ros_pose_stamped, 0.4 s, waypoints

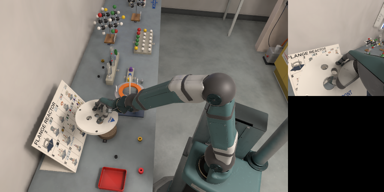R 75 -554 322, 42 -36 -83, -61 -79 3, 25, tips 16 24 123, 14 83 124, 7 45 62. Base. Camera 570 -136 1173, -62 -24 -74, -42 90 5
pose: {position: {x: 0.0753, y: -0.5545, z: 0.3222}, orientation: {x: 0.908, y: -0.304, z: 0.270, w: 0.106}}
gripper: {position: 0.0246}
thumb: {thumb_x: 0.0157, thumb_y: 0.0245, thumb_z: 0.1235}
index: {index_x: 0.0139, index_y: 0.0833, index_z: 0.1239}
middle: {middle_x: 0.0065, middle_y: 0.0449, middle_z: 0.0624}
base: {forward: 0.0000, left: 0.0000, turn_left: 0.000}

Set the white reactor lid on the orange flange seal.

pose: {position: {x: 0.0748, y: -0.5536, z: 0.3251}, orientation: {x: 0.907, y: -0.304, z: 0.269, w: 0.108}}
gripper: {position: 0.0095}
thumb: {thumb_x: 0.0229, thumb_y: 0.0722, thumb_z: 0.0984}
index: {index_x: 0.0233, index_y: 0.0232, index_z: 0.0966}
middle: {middle_x: 0.0065, middle_y: 0.0449, middle_z: 0.0623}
base: {forward: -0.0230, left: -0.0001, turn_left: 0.009}
